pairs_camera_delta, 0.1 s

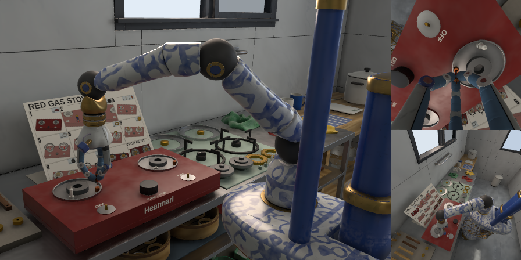R -271 124 1057, -4 95 32, -82 -21 53, 4, tips 0 -9 146, 10 5 146, -8 5 146. Base. Camera 576, 4 -95 -31

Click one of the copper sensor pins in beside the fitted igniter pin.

position x=+0 y=+3 z=+2 rotation rx=+0.1 ry=-0.1 rz=+0.5 grip=-4 thumb thumb_x=+0 thumb_y=+9 thumb_z=-4 index index_x=-11 index_y=-6 index_z=-6 middle middle_x=+13 middle_y=-6 middle_z=-7 | base forward=+0 left=+0 turn_left=+0.0
